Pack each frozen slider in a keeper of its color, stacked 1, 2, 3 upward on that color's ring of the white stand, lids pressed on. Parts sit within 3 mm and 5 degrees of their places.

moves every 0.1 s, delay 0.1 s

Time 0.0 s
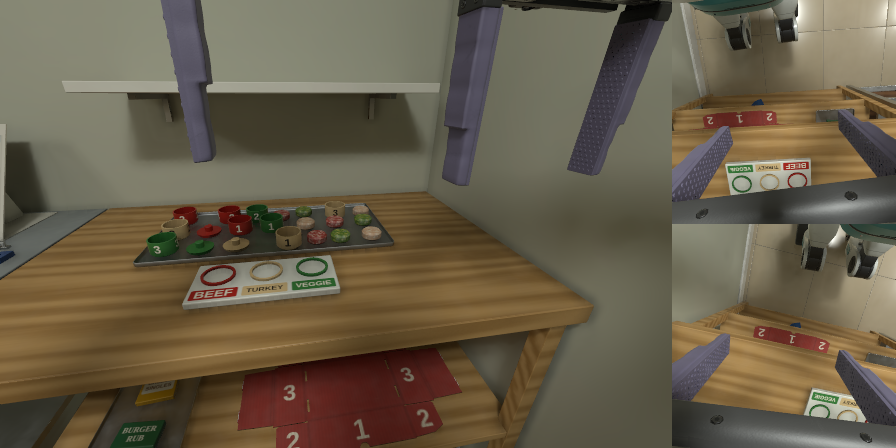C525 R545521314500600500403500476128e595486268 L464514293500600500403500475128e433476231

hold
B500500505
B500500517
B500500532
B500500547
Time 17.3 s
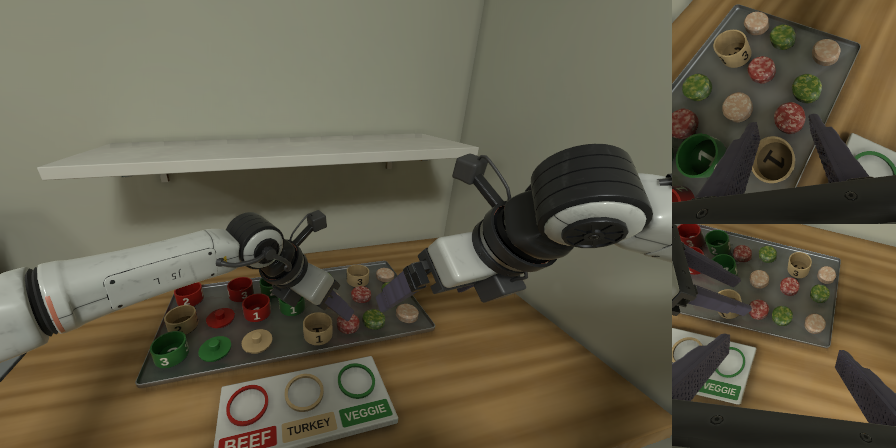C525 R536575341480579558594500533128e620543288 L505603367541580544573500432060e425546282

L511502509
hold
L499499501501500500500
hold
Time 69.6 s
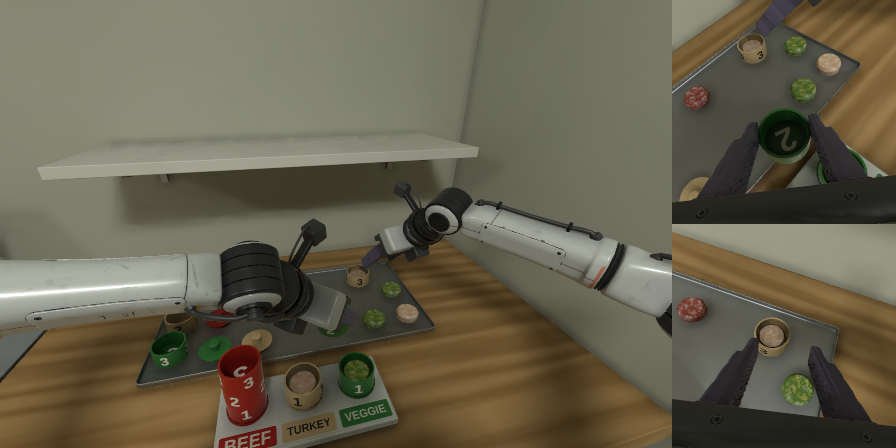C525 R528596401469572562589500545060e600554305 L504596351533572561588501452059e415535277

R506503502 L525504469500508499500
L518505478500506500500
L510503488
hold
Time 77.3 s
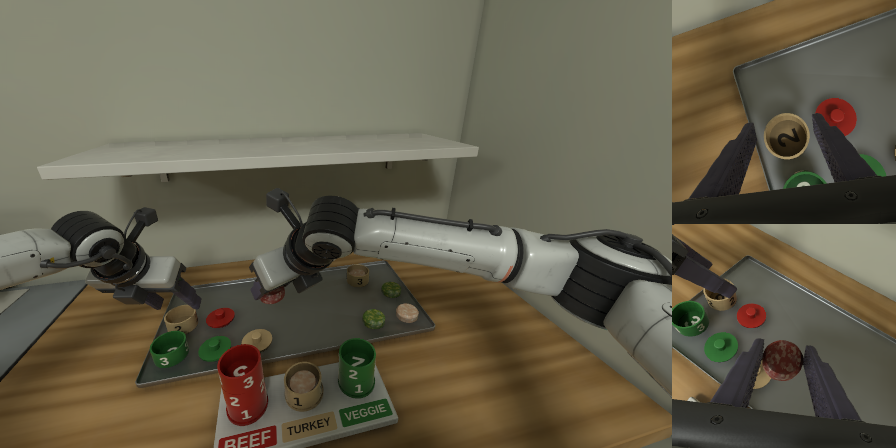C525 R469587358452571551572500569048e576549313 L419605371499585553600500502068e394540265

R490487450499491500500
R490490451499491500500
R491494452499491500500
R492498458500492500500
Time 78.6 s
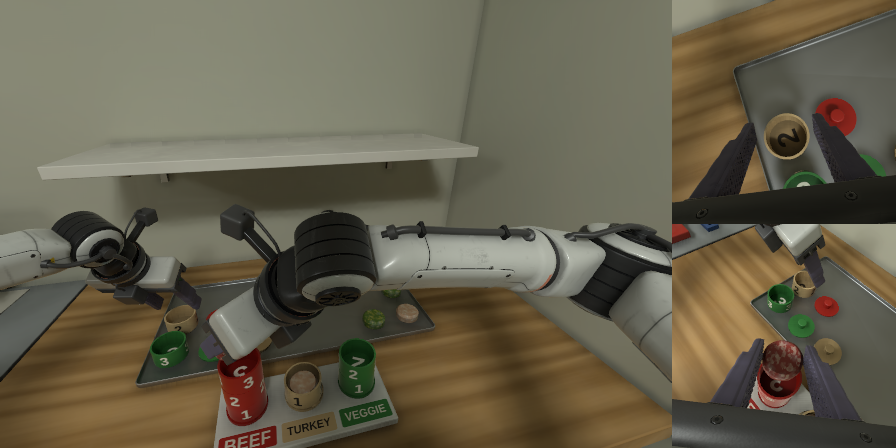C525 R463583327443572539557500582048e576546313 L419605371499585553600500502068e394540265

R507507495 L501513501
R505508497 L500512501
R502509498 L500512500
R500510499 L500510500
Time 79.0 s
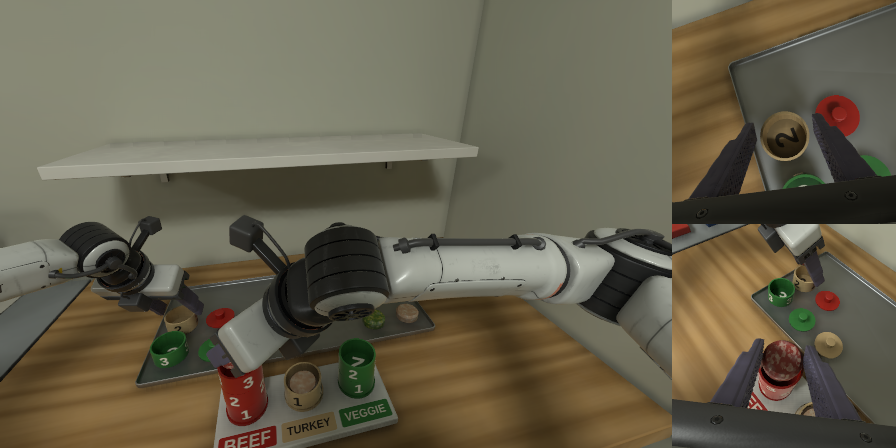C525 R466586325443572539557500582048e578548313 L420611371499585553600500502068e395543266

R500509500 L500507500
R500506500 L499505500
R500503500
hold
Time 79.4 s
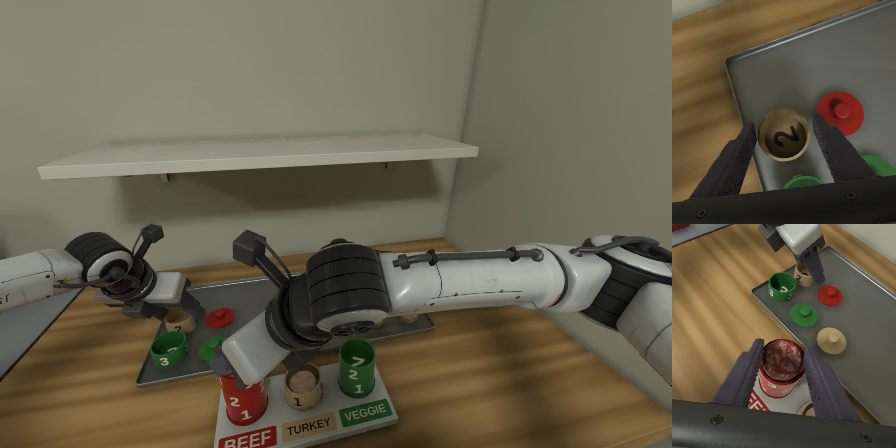C525 R466590325443572539557500582048e578550313 L420614371499585553600500502068e395544266

hold
R500500500500500500510 L500500500500500500488
R500500500500500500509
hold
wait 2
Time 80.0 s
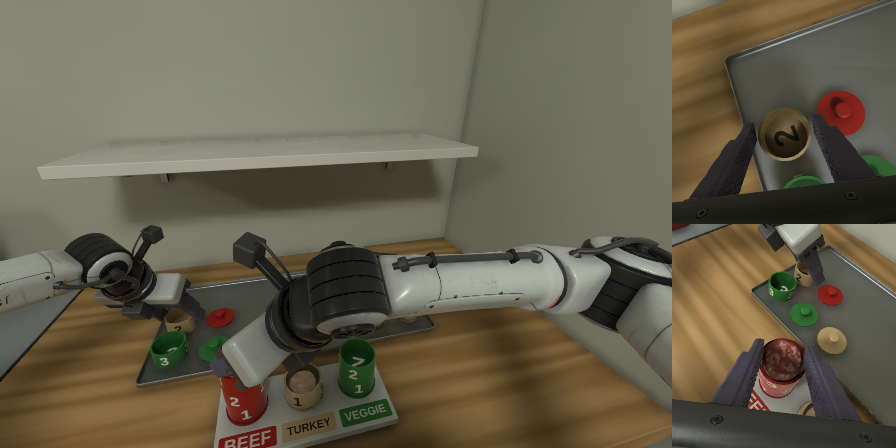C525 R466590325443572539557500582048e578550313 L420614371499585553600500502059e395544266

hold
hold
hold
R501499501 L501498500
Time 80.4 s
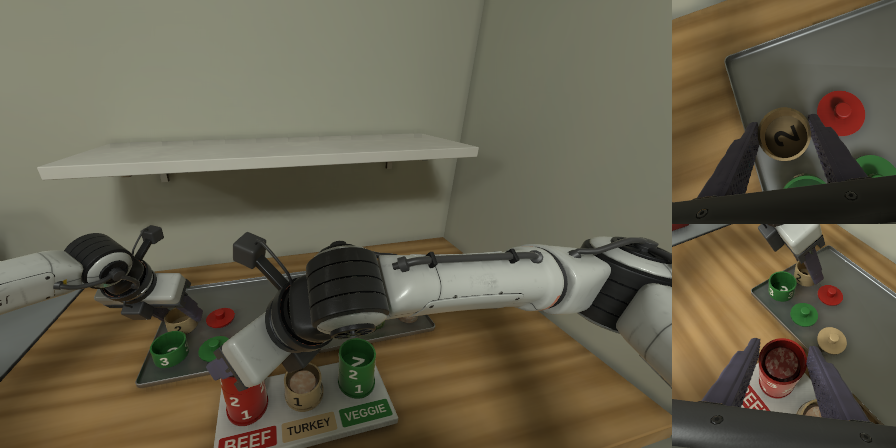C525 R466590325443572539557500582057e578550313 L420614371499585553600500502059e395544266

R505493503500501499500 L501490500
R510487507500503499500 L503480498500501500500
R521489515499506498500 L511474494500504500500
R532497523497508497503 L521472490500507499500
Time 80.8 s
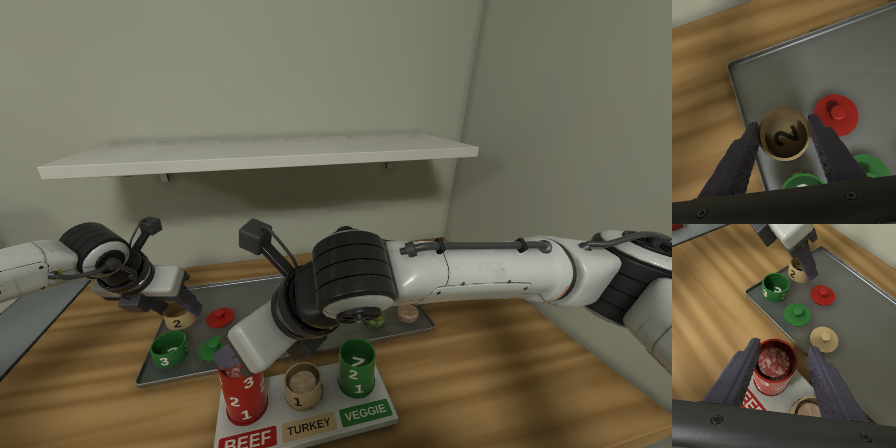C525 R471586329446573541561500580057e581547312 L422606370500584553600500499059e394540265

R538502528497510497500 L530475485499510500500
R541505529497511496500 L537480482500513500500
R542507529497511496500 L540486480500515500500
R541509530496511496500 L542490479500515500500e499491497
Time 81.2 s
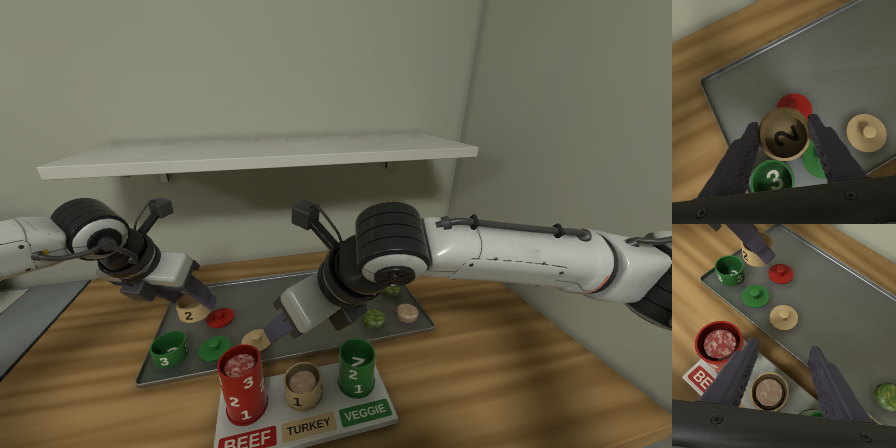C525 R488588341456578545572500569060e592547309 L437597363510585552598500481059e392536263

R541510530496511496500 L543492479499515500500
R541511529496511497500 L544494479499515500500
R541511529497510497500 L544497478500516499500
R541512529496510497500 L543498478500516499500
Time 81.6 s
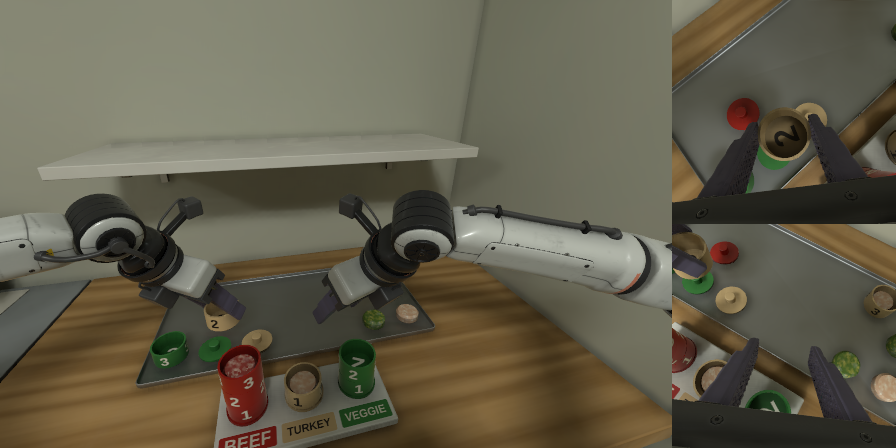C525 R506593354468582547582500557060e600548305 L456595353522585549591500459059e393534263

R541513529496511497500e512499493 L543500478499515500500e502502502
R540513529496511497500 L544501478499515500500e508500507
R540513528496511498500 L543503478500516500500e510498508
R540514527496510498500 L542503478500516500500e511500509
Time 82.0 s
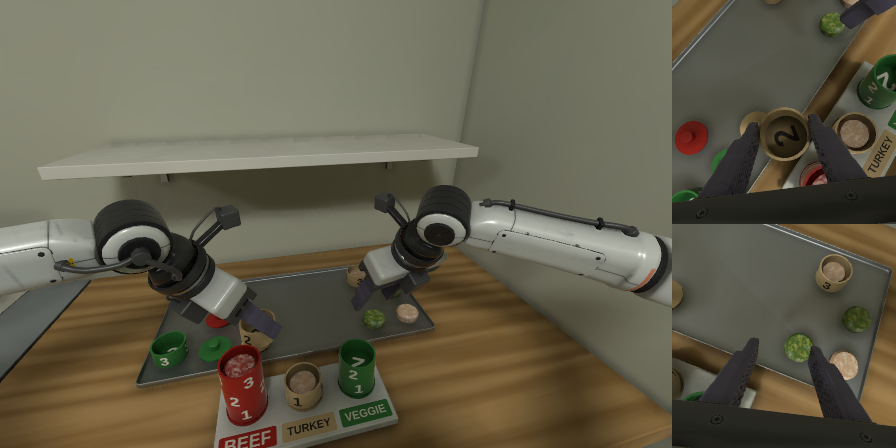C525 R524598367478587545590501543060e605549302 L475595344532585542579500439059e397534266

R538514527496510498500 L541504479500515500500
R535514525497509498500 L538505480500513499500
R528513520498508498500 L531505484500511499500
R521510514498506499500 L523504488499508500500
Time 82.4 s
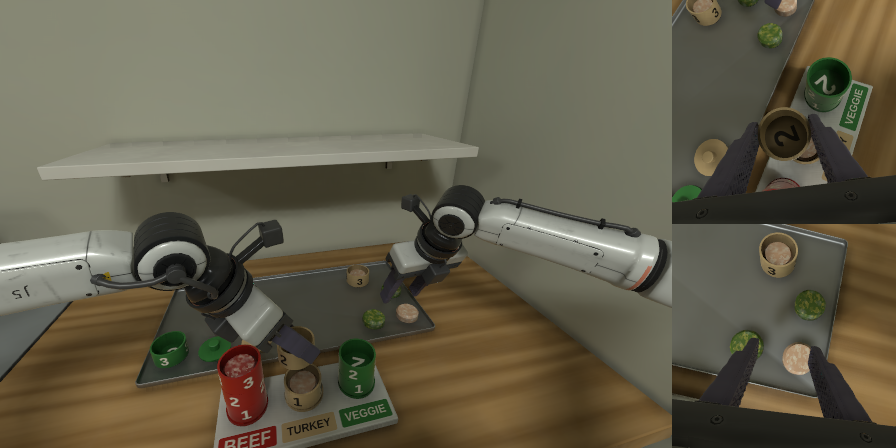C525 R539604378486589543595500530060e606550301 L491597335540585535565500424059e401535270

R511505508 L512502494499504500500
L504501498
R500499500
hold
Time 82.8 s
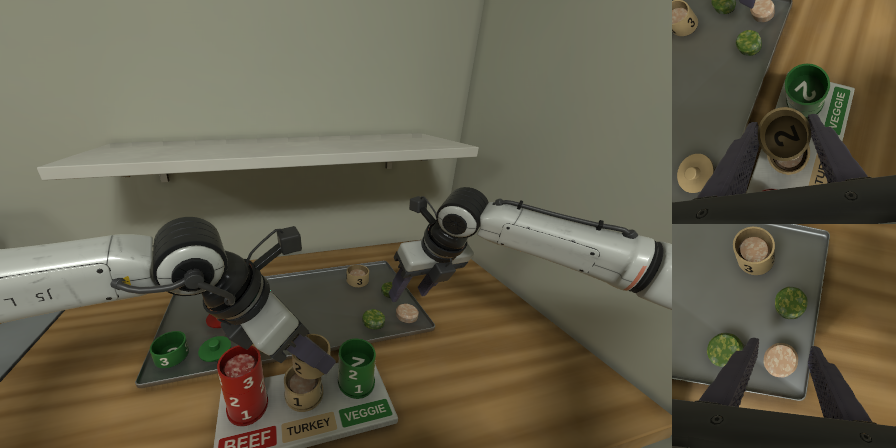C525 R542606380488590542596500528060e606551301 L495598333541585533562500422059e403536271

R500501500 L499500500
R500506500 L495503497
R499511499 L492506494500501500500
R499514499 L492507494
R500515500 L494506495
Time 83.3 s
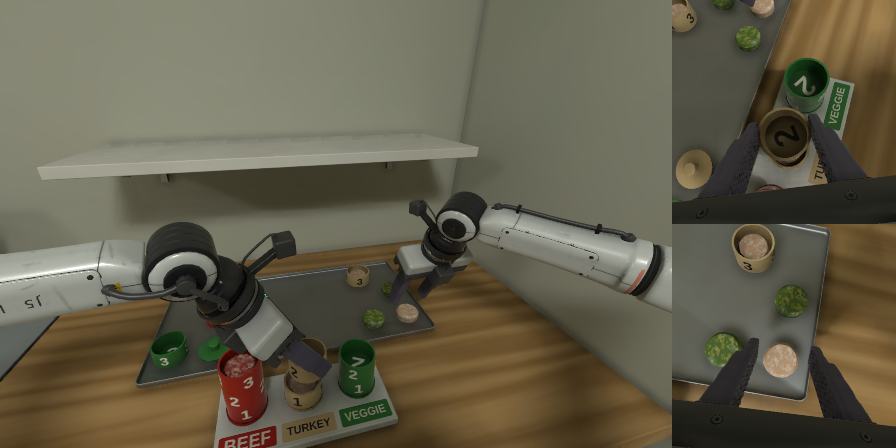C525 R542609379488590542596500528060e606552301 L492599332542585533562500421059e400537269

R500514500 L497506497
R500512500 L499506499
R500509500 L499506500
R500506500 L500506500
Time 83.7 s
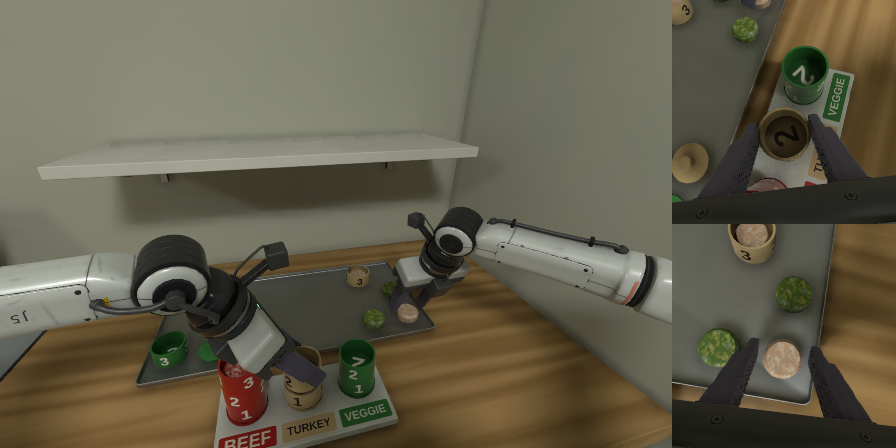C525 R542615379488590542596500528060e606554301 L491602331542585532562500421059e399538269

hold
hold
L500501500
R500500500500500500484 L500501500500500500509
hold
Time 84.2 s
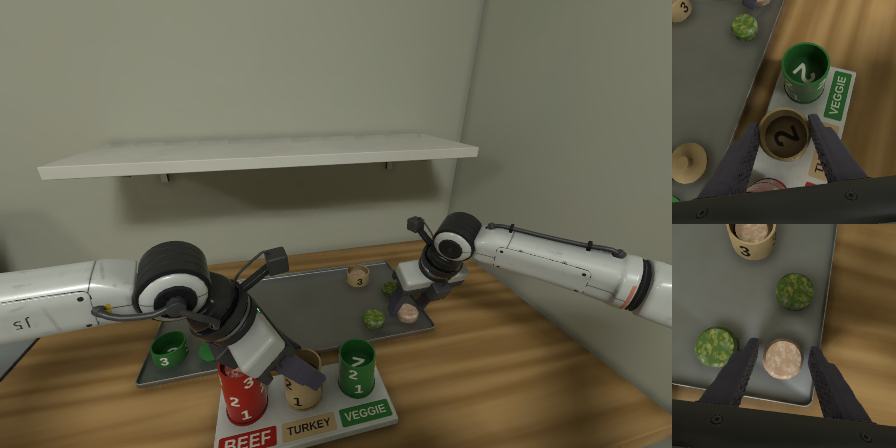C525 R542616379488590542596500528060e606555301 L491603331542585533562500421059e399538269

hold
hold
hold
hold
R499495499500500500495 L500494500
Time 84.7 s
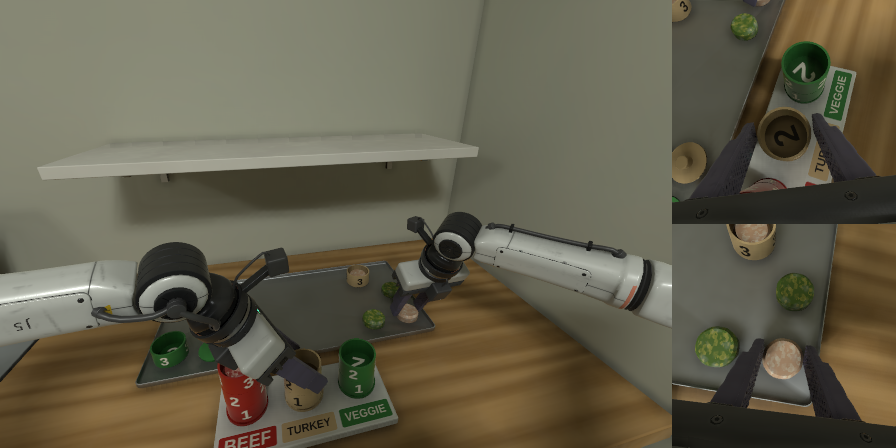C525 R542616379488590542596500528048e606555301 L491603331542585533562500421068e399539269

R496487498 L500484500
R490480493500498500500 L499473501500499500500
R481477486500496500500 L497466503500498500500
R474478480500495500500e494489504 L488470511500495500466e499484495
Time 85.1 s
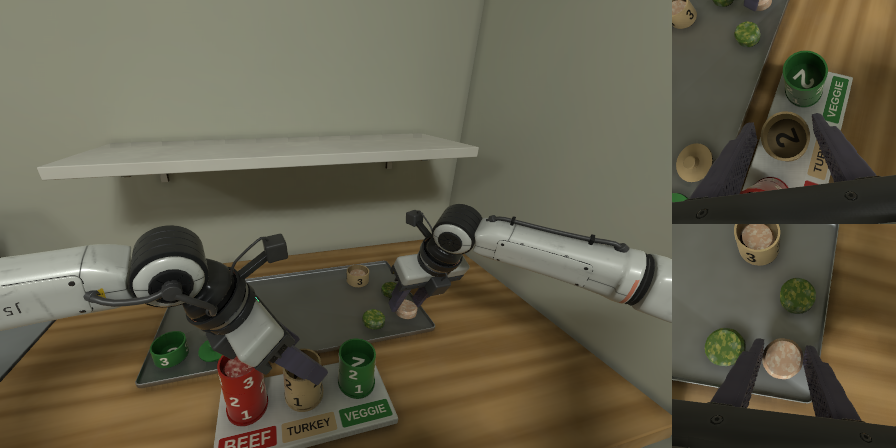C525 R539609377487590542596500530048e606552301 L491595331541585533563500422068e399534268

R468479476500494500500 L474484522500489500500
R466481474499494500500 L465497530500485500500
R465483474499493500500 L463506533500484500500
R465484474500493500500 L463511533500483500500
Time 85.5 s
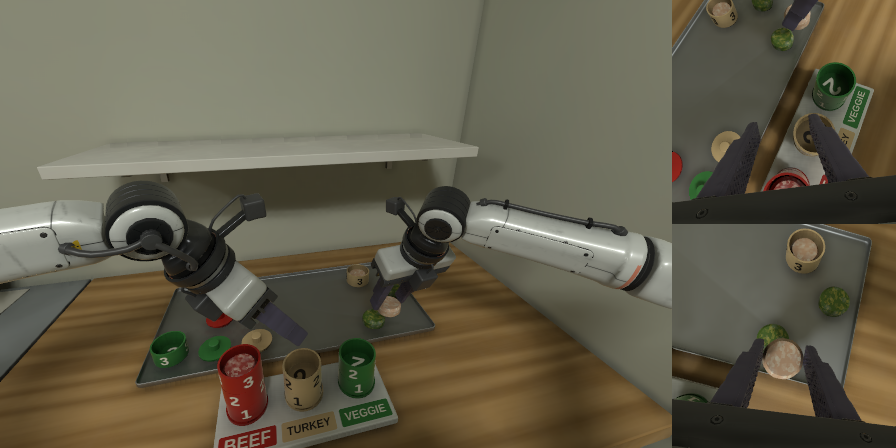C525 R527601368484590541593500537048e603549303 L481589339537585539573500432049e398532266

R464486473500493500500 L463513533501483500500
R464487473500493500500 L463514532501484500500
R464488472499493500500 L463515532500484500500
R463491472499493500500e478490509 L463516532500484501500
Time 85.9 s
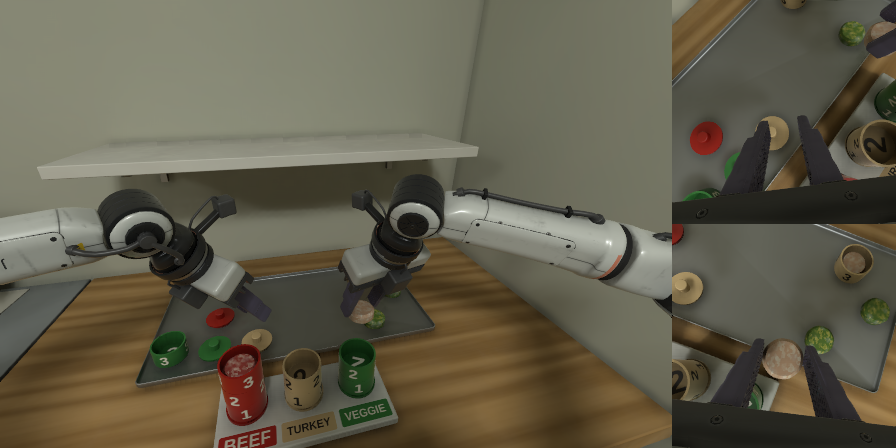C525 R509594355479590539588500548048e593546308 L463595356525585547589499454034e398535267

R463493472500493500500 L464516532501484501500
R464494472500493500500 L465515531501484500500e509504508
R465497473500493500500 L466513529500484500500
R470499477500494501500 L471511526501487500500
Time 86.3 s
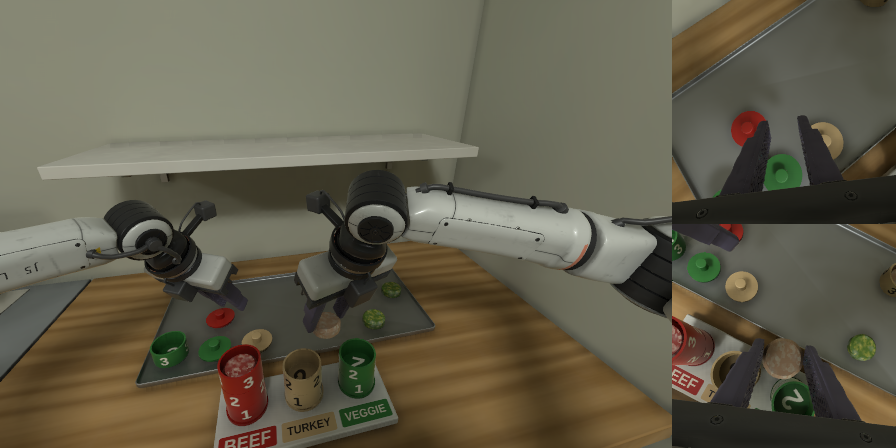C525 R493591342476590536582499557048e582543312 L447602369513585551597499477034e402538271

R476502482500495501500 L476510520501490501500
R485502489 L484505513500493501500
R494501495500498500500 L494501506
R499500499
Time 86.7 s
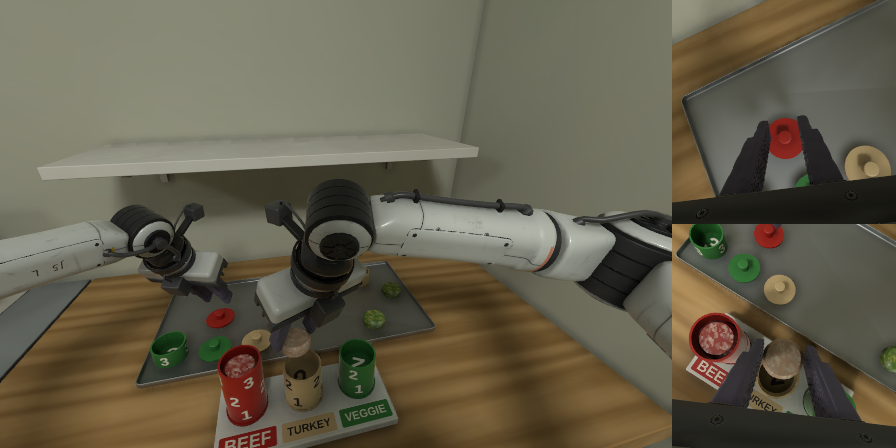C525 R484592335473590535579500561048e577543313 L438605377505585552600500490034e405540273

hold
hold
hold
R505502495 L500506500
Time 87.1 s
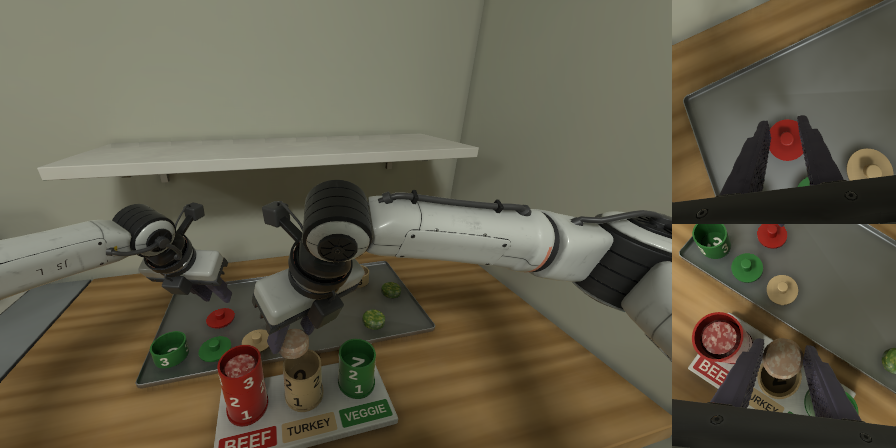C525 R484592335473590535578500562048e577543313 L438605377505585552600500490034e405540273

R509504489 L500512500
R509506489 L500516499
R507508493 L500516500
R503509496 L500515500
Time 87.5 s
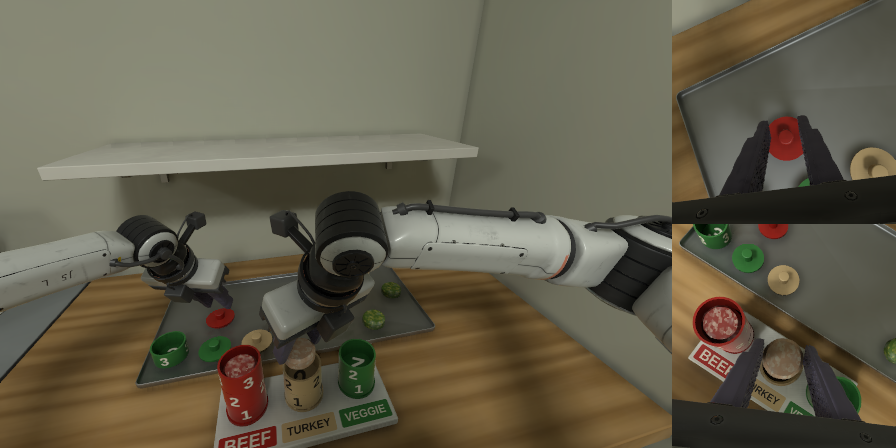C525 R487594332473590535578500562048e580544312 L438610377505585553600500490034e405542273

R501510498 L500513500
R500509500 L500509500
R500507501 L500506500
hold
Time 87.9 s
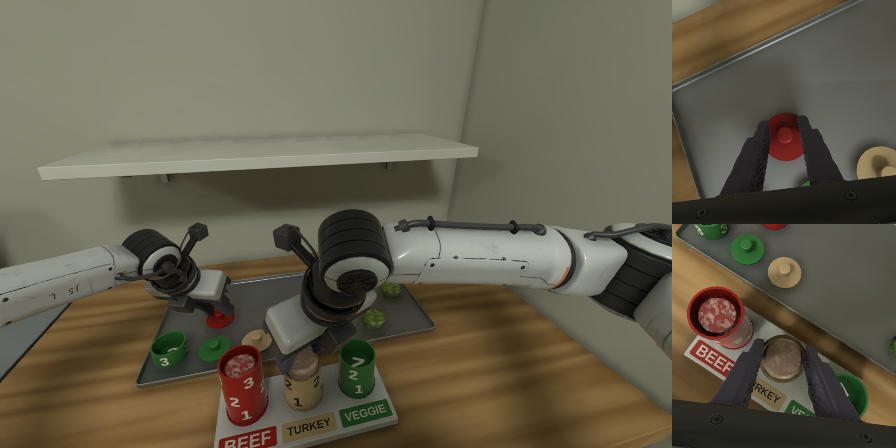C525 R488598331473590535578500562048e581546312 L438616377505585553600500490034e405545274

hold
R500500500500500500510 L500500500500500500481
R500500500500500500509
hold
hold
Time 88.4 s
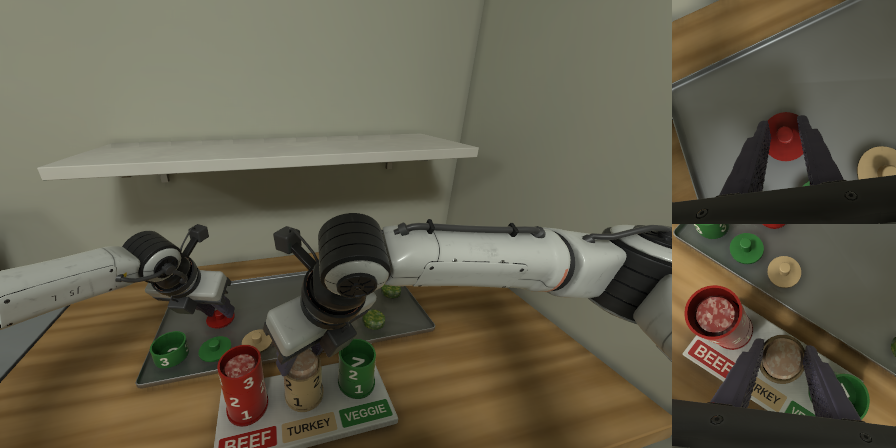C525 R488599331473590535578500562058e581546312 L438616377505585553600500490026e405546274

hold
hold
R500499500 L500498499
R502492503500501500500 L502489497
R506486508500502500500 L504479494
